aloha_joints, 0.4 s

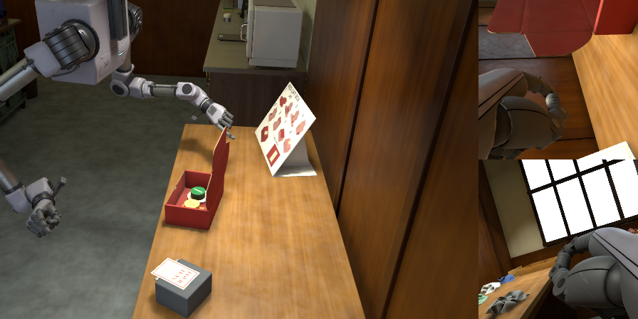R joints -60 17 89 -103 -74 -152, 91 -466 926, 84 -40 -36, -20 -85 49, 0, tips 32 78 94, 26 110 122, 5 40 64, -11 37 58, -27 36 54. L joints -20 22 120 58 -34 -97, 455 263 948, 82 9 -57, -24 95 -21, 0, tips 33 -78 94, 26 -110 121, 5 -40 64, -11 -37 59, -27 -36 55. Torso joints 561. Base. Camera 722 -1413 1763, -12 87 -49, 98 17 5
[-0.358, 0.378, 2.099, 1.011, -0.596, -1.699, 0.00, 0.033, -0.078, 0.094, 0.026, -0.110, 0.121, 0.005, -0.040, 0.064, -0.011, -0.037, 0.059, -0.027, -0.036, 0.055, -1.051, 0.300, 1.550, -1.800, -1.299, -2.647, 0.00, 0.032, 0.078, 0.094, 0.026, 0.110, 0.122, 0.005, 0.040, 0.064, -0.011, 0.037, 0.058, -0.027, 0.036, 0.054, 0.561, 0.000, 0.000, 0.000]

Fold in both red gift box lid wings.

[-0.357, 0.379, 2.099, 1.016, -0.596, -1.702, 0.00, 0.033, -0.078, 0.094, 0.026, -0.110, 0.121, 0.005, -0.039, 0.064, -0.011, -0.038, 0.059, -0.027, -0.036, 0.055, -1.050, 0.301, 1.550, -1.798, -1.300, -2.648, 0.00, 0.032, 0.078, 0.094, 0.026, 0.110, 0.122, 0.005, 0.039, 0.064, -0.011, 0.037, 0.059, -0.027, 0.036, 0.054, 0.561, -0.004, 0.007, -0.088]
